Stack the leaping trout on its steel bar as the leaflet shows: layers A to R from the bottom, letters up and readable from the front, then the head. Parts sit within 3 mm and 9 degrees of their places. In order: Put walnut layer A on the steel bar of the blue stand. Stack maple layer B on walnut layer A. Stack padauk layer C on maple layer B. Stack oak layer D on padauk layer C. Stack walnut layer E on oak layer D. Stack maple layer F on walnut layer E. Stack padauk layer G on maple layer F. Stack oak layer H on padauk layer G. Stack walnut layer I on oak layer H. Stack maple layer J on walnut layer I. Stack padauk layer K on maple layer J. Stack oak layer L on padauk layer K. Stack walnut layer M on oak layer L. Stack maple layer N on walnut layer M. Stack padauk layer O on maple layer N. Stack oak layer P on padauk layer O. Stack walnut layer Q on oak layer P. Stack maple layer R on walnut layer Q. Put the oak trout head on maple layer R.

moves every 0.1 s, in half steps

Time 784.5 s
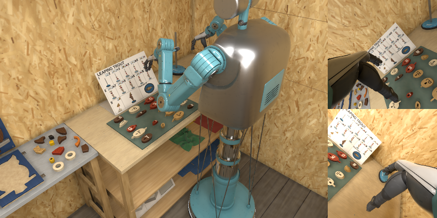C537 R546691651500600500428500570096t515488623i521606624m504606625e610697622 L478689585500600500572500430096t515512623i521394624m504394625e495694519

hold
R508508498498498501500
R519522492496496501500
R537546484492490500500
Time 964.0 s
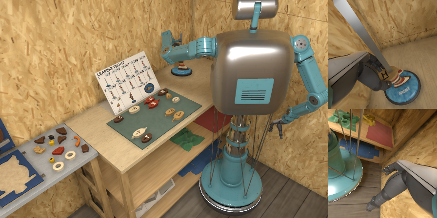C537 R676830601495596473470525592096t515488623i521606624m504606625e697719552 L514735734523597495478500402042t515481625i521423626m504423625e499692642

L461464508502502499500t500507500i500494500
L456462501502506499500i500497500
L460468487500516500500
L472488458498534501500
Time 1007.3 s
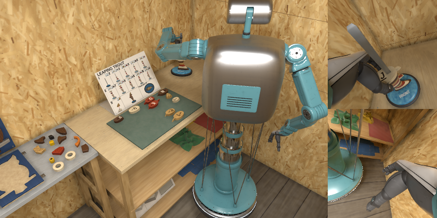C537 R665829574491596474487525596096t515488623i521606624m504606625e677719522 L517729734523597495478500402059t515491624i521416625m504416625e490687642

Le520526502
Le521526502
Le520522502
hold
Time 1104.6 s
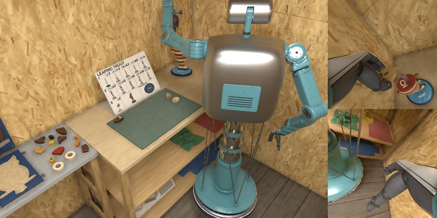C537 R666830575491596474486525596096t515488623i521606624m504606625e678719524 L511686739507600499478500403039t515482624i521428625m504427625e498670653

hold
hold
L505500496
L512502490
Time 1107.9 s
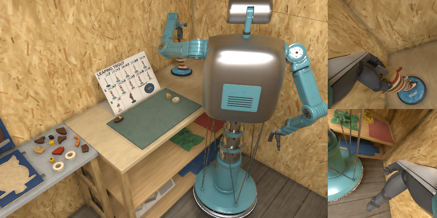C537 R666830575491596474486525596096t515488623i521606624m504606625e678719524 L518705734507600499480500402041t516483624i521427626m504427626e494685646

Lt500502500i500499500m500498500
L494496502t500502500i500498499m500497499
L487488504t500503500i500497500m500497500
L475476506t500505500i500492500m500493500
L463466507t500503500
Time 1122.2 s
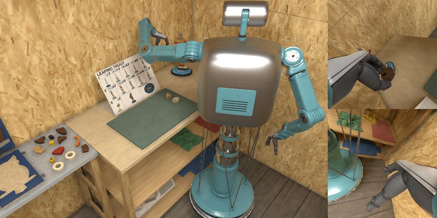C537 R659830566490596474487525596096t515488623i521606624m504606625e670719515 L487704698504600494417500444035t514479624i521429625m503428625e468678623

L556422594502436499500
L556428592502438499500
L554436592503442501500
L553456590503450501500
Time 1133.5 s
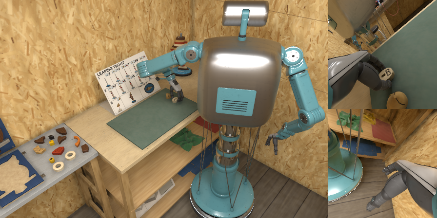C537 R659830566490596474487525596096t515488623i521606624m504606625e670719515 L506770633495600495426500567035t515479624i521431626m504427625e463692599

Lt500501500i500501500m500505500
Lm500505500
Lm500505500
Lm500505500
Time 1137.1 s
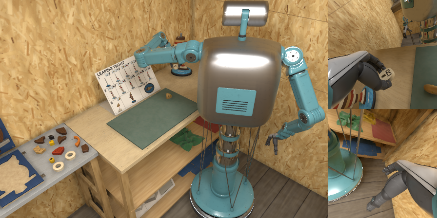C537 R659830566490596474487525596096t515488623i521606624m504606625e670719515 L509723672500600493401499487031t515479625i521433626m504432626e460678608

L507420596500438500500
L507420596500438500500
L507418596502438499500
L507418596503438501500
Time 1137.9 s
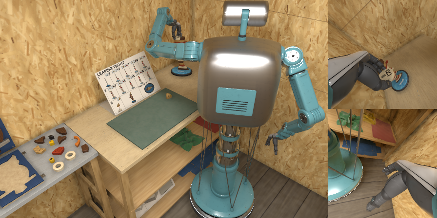C537 R659830566490596474487525596096t515488623i521606624m504606625e670719515 L512689713507600495448499414031t515479625i521433626m504432626e476676633

L507462592503456501500
L507482592501466502500
L506498588501472502500
L506506582503476503500
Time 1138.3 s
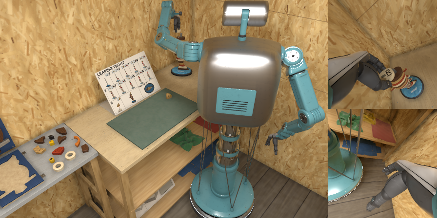C537 R659830566490596474487525596096t515488623i521606624m504606625e670719515 L514685732508600497471499404031t515479625i521433626m504432626e490669646

L504508560503484503500
L501506537501490504500
L500504519
hold
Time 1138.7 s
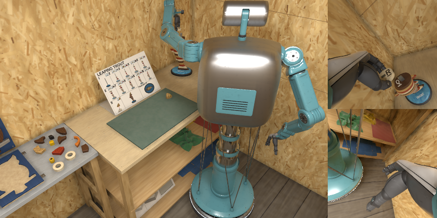C537 R659830566490596474487525596096t515488623i521606624m504606625e670719515 L514685739507600497477499403031t515479625i521433626m504432626e499664651

hold
hold
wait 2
Lt502492499
hold
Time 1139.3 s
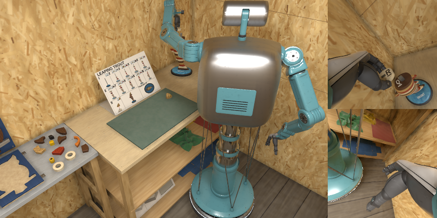C537 R659830566490596474487525596096t515488623i521606624m504606625e670719515 L514686739506600498477500403031t515479625i521433626m504432626e499664651

hold
L507500496501498502500
L514502490501498504500
L522504483501498504500
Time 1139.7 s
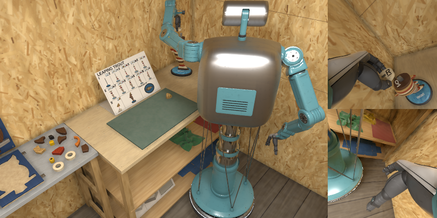C537 R659830566490596474487525596096t515488623i521606624m504606625e670719515 L515686738505600499478500402031t516479625i521433626m504432625e498666650

L525506480501498504500
L523506480501498504500
L522508483501498502500
L515510489
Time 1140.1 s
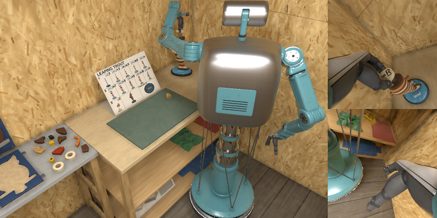C537 R659830566490596474487525596096t515488623i521606624m504606625e670719515 L520687734503600500480500402031t516479625i521433626m504432625e495670648

L509510495499498498500t500492498
L504510499
L500512500
L500512500
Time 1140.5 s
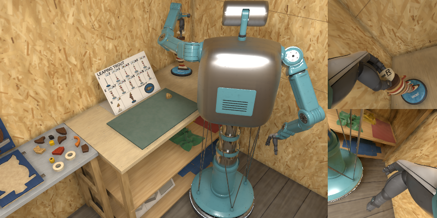C537 R659830566490596474487525596096t515488623i521606624m504606625e670719515 L521689733503600500481500402031t515479624i521433626m504432626e495672648

L500512500
L500508500
hold
hold
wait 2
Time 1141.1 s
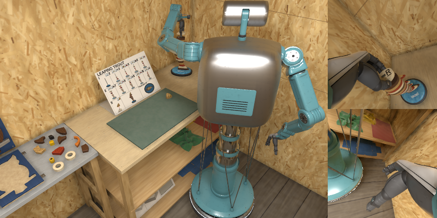C537 R659830566490596474487525596096t515488623i521606624m504606625e670719515 L521691733503600500481500402031t515479624i521433626m504432626e494673647

L500506500
L500512500
L498518501
L498520501
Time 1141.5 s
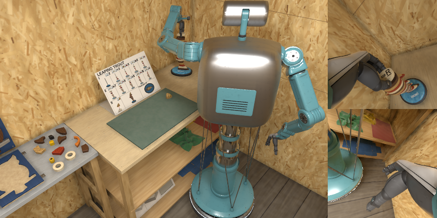C537 R659830566490596474487525596096t515488623i521606624m504606625e670719515 L521694733503600499481500402031t515479624i521433626m504432626e494674647

L499518498
L500516500
L500512500
L500510500
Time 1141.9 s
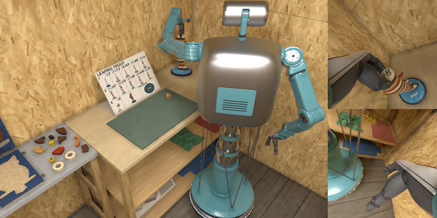C537 R659830566490596474487525596096t515488623i521606624m504606625e670719515 L521697733503600500481500402031t515479624i521433626m504432626e494676646

L500506500
hold
Lt499493499m500502499
L500502500498500501500
hold
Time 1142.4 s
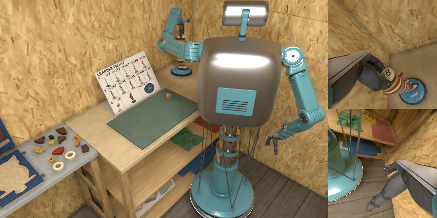C537 R659830566490596474487525596096t515488623i521606624m504606625e670719515 L521697733503600499481500402031t515479624i521433626m504432625e494676646

hold
Lt500494500i500504499
Lt500498500i500501500m500501500
Lt500501500i500499500m500499500
L498500501i500499500m500498500
L492494500t500502500i500498500m500498500
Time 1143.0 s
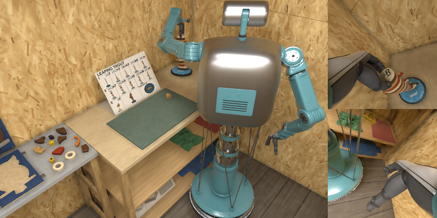C537 R659830566490596474487525596096t515488623i521606624m504606625e670719515 L521697733503600499481499402034t514481625i521432626m504431625e494676646

L482484503t500502500i500498500m500497500
L466470506t500505500i500493500m500493500
L456460505500502500500i500491500m500493500
L456462493500508500500t501502500i500493499
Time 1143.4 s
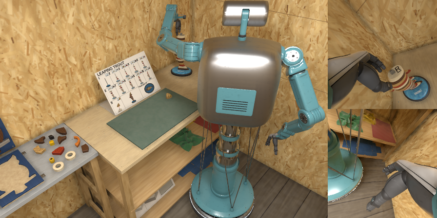C537 R659830566490596474487525596096t515488623i521606624m504606625e670719515 L515692734503600499480499402045t514485625i521425626m504425625e493672647

L460470473500516500500t501500500
L474488435500532500500t501499500m500499500e439508458
L486508402499548498500
L494520380499558498500
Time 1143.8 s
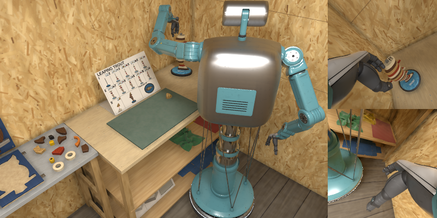C537 R659830566490596474487525596096t515488623i521606624m504606625e670719515 L509689722503600499459500409047t515485624i521422625m504422625e482673639

L500522372499562498500
L501524368497564499500
L502526370495564497500
L500534379495564497500
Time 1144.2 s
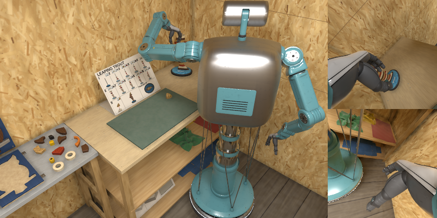C537 R659829566490596474487525596096t515488623i521606624m504606625e670719515 L508695691502600497419500441047t515484624i521422625m504422625e466675621

L497548390495562497500
L492574414495562497500
L489600436497562499500e487498473
L485618452497560499500e501526491
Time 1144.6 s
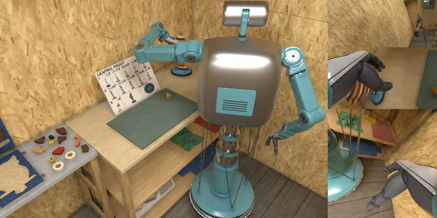C537 R659830566490596474487525596096t515488623i521606624m504606625e670719515 L507709675501600495403500477047t515484624i521422625m504422625e459671610

L485624459496558499500e514552504
L486626460496560499500e523564512
L484624461498560501500
L484618463500558500500
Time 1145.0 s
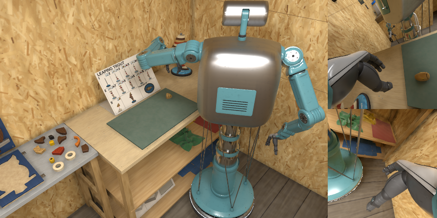C537 R659830566490596474487525596096t515488623i521606624m504606625e670719515 L503739666499600493403501526047t515484624i521422625m504422625e463683611

L486610462498554501500
L490590453499552503500
L491566444501548502500
L492540446500540500500
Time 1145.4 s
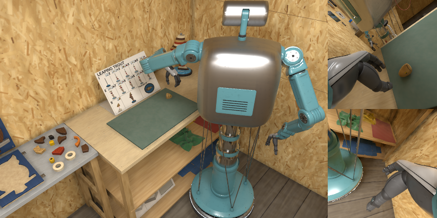C537 R659830566490596474487525596096t515488623i521606624m504606625e670719515 L500756655496600494419501559047t515484624i521422625m504422625e467691611

L495522458500528500500
L497510478501514502500
hold
L499500498
hold
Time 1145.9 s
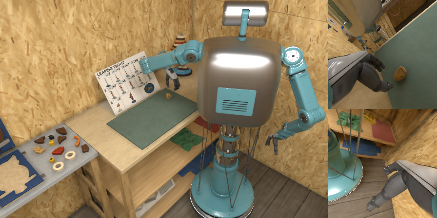C537 R659830566490596474487525596096t515488623i521606624m504606625e670719515 L500758651495600495425500566047t515484624i521422625m504422625e466691609

hold
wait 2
L497506497
L491514490
L484524482499498498500
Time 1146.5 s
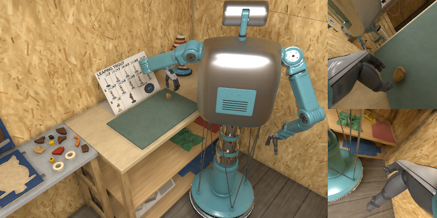C537 R659830566490596474487525596096t515488623i521606624m504606625e670719515 L499760650495600494425500566047t515484624i521422625m504422625e465691609

L481532479499496498500
L481536481
L486534483500498500500
L490530486
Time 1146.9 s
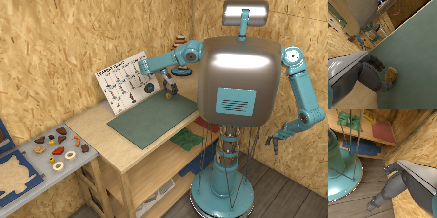C537 R659830566490596474487525596096t515488623i521606624m504606625e670719515 L495767646496600494423501564047t515484624i521422625m504422625e464692606

L493526492
L496520495
L499512496
L499506498
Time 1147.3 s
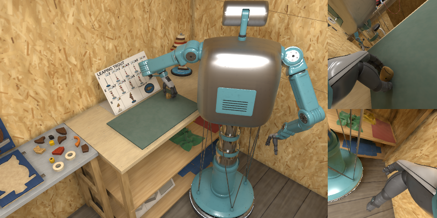C537 R659830566490596474487525596096t515488623i521606624m504606625e670719515 L494770645496600494423501564047t515484624i521422625m504423625e465693605

hold
hold
L499502498t500495500i500505500m500504500
L499500498
Lt500495500m500504500
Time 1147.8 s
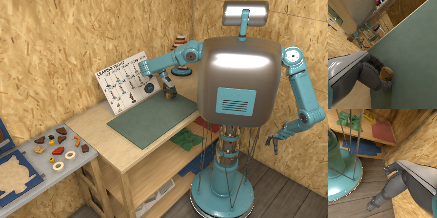C537 R659830566490596474487525596096t515488623i521606624m504606625e670719515 L494770645496600494423501564040t515481625i521426625m504426625e465693605

Lt500495500i500504500m500504500
L500500500i500504501m500504501
Lt500495499i500504500m500504500
Lt500495500i500505500m500505500
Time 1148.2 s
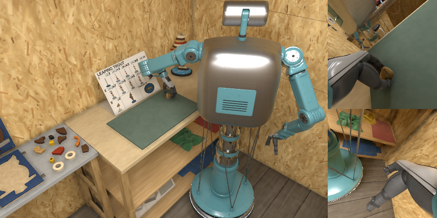C537 R659830566490596474487525596096t515488623i521606624m504606625e670719515 L494770644496600494423501564030t515476624i521431625m504430625e465693605

Lt500496500i500506500m500505500
Lt500497500i500505500m500505500
Lt500499500i500501500m501500500
Lt500495499i499503499m500500499
Lt500492498i499504498
Lm500501499
L500500500i500505499m500503500
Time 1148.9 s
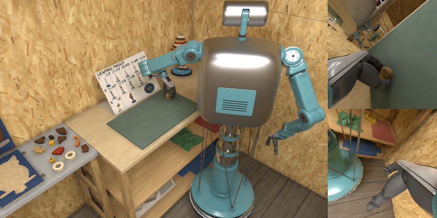C537 R659830566490596474487525596096t515488623i521606624m504606625e670719515 L494770645496600494423501564025t515474624i521433625m504433625e465693605

Lt501494499i500506499
L500498500
L500488500
L500474500
L500454500
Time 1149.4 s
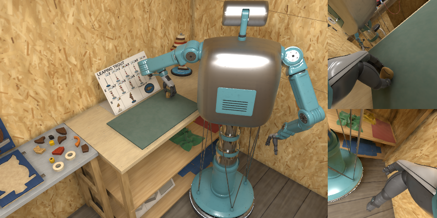C537 R659830566490596474487525596096t515488623i521606624m504606625e670719515 L494768645496600494423501564025t515474624i521434625m504434625e464691605

L500442500
L500448500
L500464500
L500482500
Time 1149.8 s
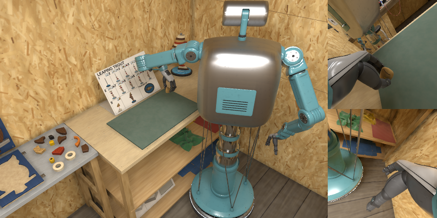C537 R659830566490596474487525596096t515488623i521606624m504606625e670719515 L494757645496600494423500564025t515474624i521434625m504434625e461684604

hold
hold
hold
L502488514500490500500
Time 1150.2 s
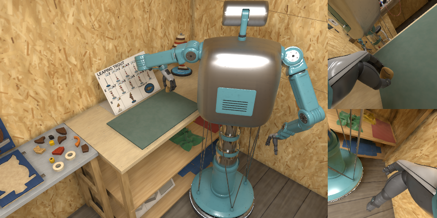C537 R659830566490596474487525596096t515488623i521606624m504606625e670719515 L494756645496600494423501564025t515474624i521434625m504434625e460683604

L505470530500478500500
L511446555501462502500
L517426574501446502500
L520414586500436500500
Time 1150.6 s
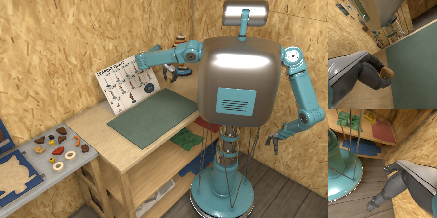C537 R659830566490596474487525596096t515488623i521606624m504606625e670719515 L497744658497600493407500536025t515474624i521434625m504434625e460682606

L520410590502434499500
L520408592502432499500
L520408592500432500500
L521410594500432500500
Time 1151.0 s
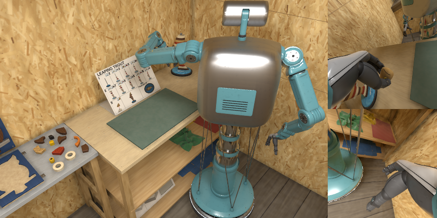C537 R659830566490596474487525596096t515488623i521606624m504606625e670719515 L502724677501600493401500487025t515474624i521434625m504434625e462680611

L520410592500432500500
L520408592500432500500
L520408592502432499500
L520410592503432501500
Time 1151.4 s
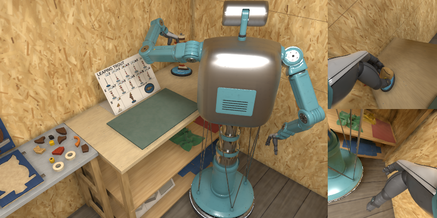C537 R659830566490596474487525596096t515488623i521606624m504606625e670719515 L506704697504600494419500441025t515474624i521434625m504434625e467679621

L520410592501432502500
L520414592500434500500
L520426592503438501500
L520452592503450501500
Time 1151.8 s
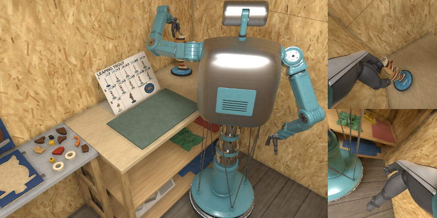C537 R659830566490596474487525596096t515488623i521606624m504606625e670719515 L511687717507600496454500411025t515474624i521434625m504434625e478674636

L522476592501462502500
L521494590501470502500
L520504584503474501500
L513506563501482502500
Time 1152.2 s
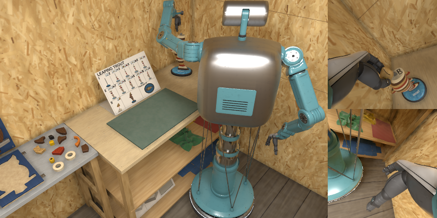C537 R659830566490596474487525596096t515488623i521606624m504606625e670719515 L515685733508600497473500404025t515474624i521434625m504434625e493668648

L508506539501490504500
L503506518
hold
L498502501
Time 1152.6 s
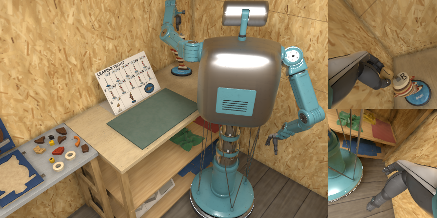C537 R659830566490596474487525596096t515488623i521606624m504606625e670719515 L516686738507600498477500403025t515474624i521434625m504434625e498665651

hold
hold
L500502500500498500500
hold
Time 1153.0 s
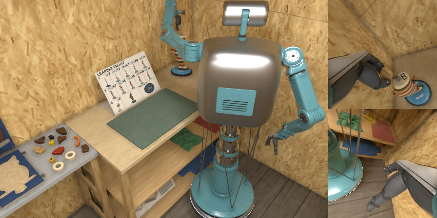C537 R659830566490596474487525596096t515488623i521606624m504606625e670719515 L516686738507600498478500403025t515474624i521434625m504434625e498665650

L500500500500500500500
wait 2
L507500496
L512502490500502500500
L518504484
